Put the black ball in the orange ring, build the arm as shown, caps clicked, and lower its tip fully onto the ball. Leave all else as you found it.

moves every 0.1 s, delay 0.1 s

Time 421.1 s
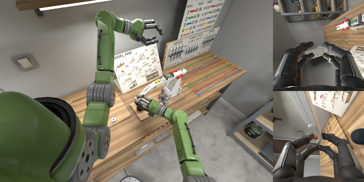C549 R503648363418513556523596512014t518483644i518513644m482505641r482495641e553623252 L527570407590534527464593503026t518521647i518479647m482480646r482521647e468593327 E529549

hold
hold
Rt500515493i500477489m500483490r500517490
Rt500500499i500499500m500499500r500501500
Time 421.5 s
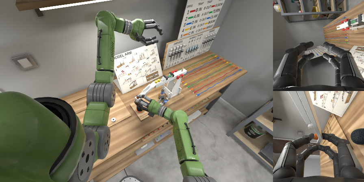C549 R503648363418513556523596512014t518483644i518513644m482505641r482495641e553623252 L527570407590534527464593503026t518521647i518479647m482480646r482521647e468593327 E529549

Rt500499500i500501500m500501500r500499500
Rt500499500i500502500m500501500r500499500
Rt500499500i500501500m500501500r500499500
Rt500498500i500501500m500502500r500498500
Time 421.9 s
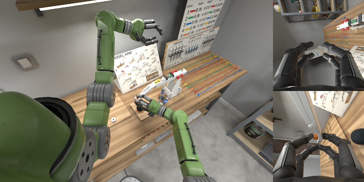C549 R503648363418513556524596512020t518480645i518516644m482507642r482493642e553623252 L527570407590534527464593503026t518521647i518479647m482480646r482521647e468593327 E529549

Rt500491501i500510501m500515503r500485503
Rt500489502i500516502m500520504r500480504
Ri500517501m500519503r500481503
Rt500497501i500511501m500512502r500488502
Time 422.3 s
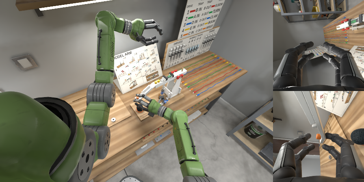C549 R503648363418513556524596512040t518471646i518527646m482522645r482478645e553623252 L527570407590534527464593503026t518521647i518479647m482480646r482521647e468593327 E529549

Rt500499500i500502500
Rm500503501r500497501
Ri500497500
Rm500501500r500499500
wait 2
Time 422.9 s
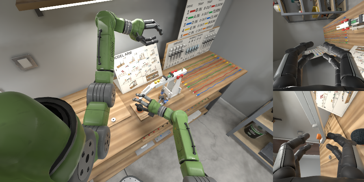C549 R503648363418513556524596512046t518469646i518532646m482530647r482470647e553623252 L527570407590534527464593503026t518521647i518479647m482480646r482521647e468593327 E529549

R510497492 L479514492498499503500t501499500i500502500m500501501r500498500
R519496485 L458530487496498505500
R519496484 L449535484495497506500t500499500m500501500
R514496488 L449534484495497507500
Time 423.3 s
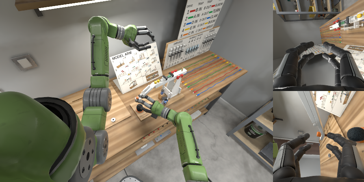C549 R508648359418513556524596512046t518469646i518531646m482531646r482469646e554624249 L516578404588539528460592498024t519520647i518480647m482480647r482520647e464597323 E529549

R510497492 L450534485495498507500
R507499495 L450535486495498507500
L449535486494497507500
L449533485494497507500
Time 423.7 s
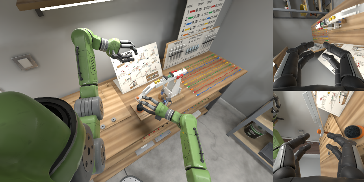C549 R513647357418513556524596512046t518469646i518531646m482531646r482469646e555624246 L494594398582549529452587490023t518519647i518481647m482481647r482519647e456603317 E529549

L448532484494497508500
L447531483494497508500
L447530483494497508500
R501499498 L446529483494497508500
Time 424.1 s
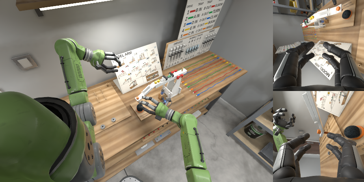C549 R512647357418513556524596512046t518469646i518531646m482531646r482469646e555624246 L471608392575560528444580480023t518519647i518481647m482481647r482519647e449606310 E529549

L446528484494497509500
L446528484494497510500
Re500501501 L446528483493496510500e486491494
L446527482493496510500
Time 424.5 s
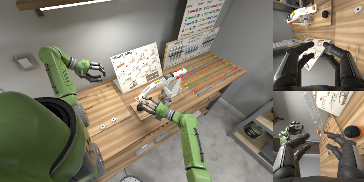C549 R513647357418513556524596512046t518469646i518531646m482531646r482469646e555624246 L447621385566571526436571471023t518519647i518481647m482481647r482519647e443605306 E529549

L446526482494496510500
L446527482493496510500
L446527482493496511500
L446527482493496512500
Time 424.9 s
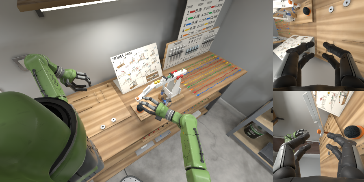C549 R513647357418513556524596512046t518469646i518531646m482531646r482469646e556625246 L424634378554581522429558460023t518519647i518481647m482481647r482519647e436603305 E529549

L446527482493496512500
L447528482493496512500
L448529482494495513500
L448529482494495514500
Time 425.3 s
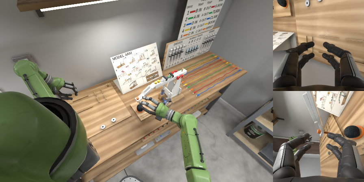C549 R513647357418513556524596512046t518469646i518531646m482531646r482469646e556625246 L400647370539591515423541451023t518519647i518481647m482481647r482519647e428606306 E529549

L448530482493496514500
L449530483493496514500
L450531483494496515500
L451531482495495515500
